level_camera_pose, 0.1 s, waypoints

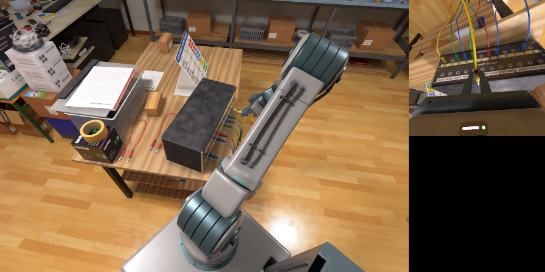R 182 661 656, -49 83 27, -49 0 -87, 12. Base. Head -44 52. Camera 1615, 0 79 62, 100 0 0
R546665414451583527451500413012 B500500500 E500500

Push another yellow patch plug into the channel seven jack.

R542688415454586521459501409000 E503500
